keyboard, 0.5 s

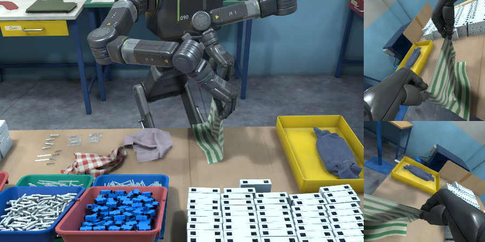R 119 610 1022, 1 99 14, 98 2 -18, 0, tips 14 43 125, 20 53 126, 4 49 127, -13 47 122, -28 49 109. L 124 620 1233, -4 100 -2, -77 -2 63, 0, tips 15 -42 125, 22 -52 126, 3 -47 125, -12 -47 121, -28 -49 109. Base. Camera 808, -1 53 85, 100 1 0

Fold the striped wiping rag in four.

R> d35 f28 w1 j1 L> d35 f29 q2
